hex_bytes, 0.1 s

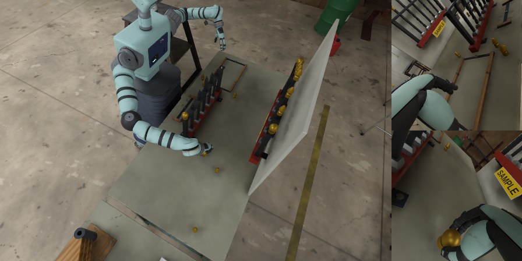R 80 969 490, 0 100 0, 85 0 52, 25, tips 13 19 104, 20 57 105, 5 57 105. L 194 873 1283, 0 100 0, -45 0 89, 81, tips 13 10 103, 20 -88 105, 5 -89 105. Base. Camera 1015, 3 84 54, 100 -4 0

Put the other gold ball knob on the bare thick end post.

7FA84E70B80D815804DF2800800800800800800800800800800800800800800800000800800800800800800800800800800800800
